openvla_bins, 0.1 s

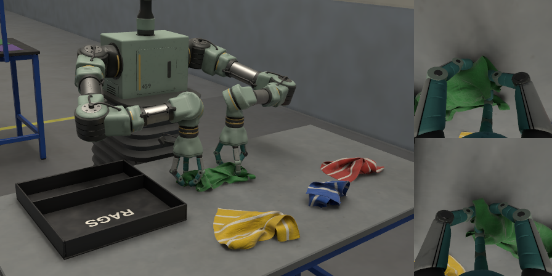R -61 131 1509, -4 94 34, 81 -17 56, 24, tips 0 -18 146, 21 9 146, -19 2 144. L 82 99 1613, -4 94 34, 80 -18 57, 43, tips 0 14 142, 35 -8 146, -38 -7 146. Base. Camera 655, 4 -94 -34

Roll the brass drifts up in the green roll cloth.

129 128 129 128 128 128 16 128 129 127 126 127 127 130 127 127 127 129 127 128 128 128 51 128 127 128 127 128 127 129 129 127 128 128 128
